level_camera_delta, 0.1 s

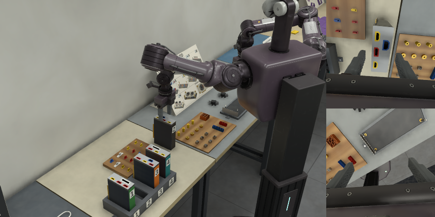R 430 982 1887, 0 100 0, 91 0 42, 110. L 11 1037 1586, 0 100 0, 60 0 80, 60. Base. Camera 1221, 0 53 85, 100 0 0

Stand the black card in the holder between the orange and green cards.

R500500500 L499508500 B500500500
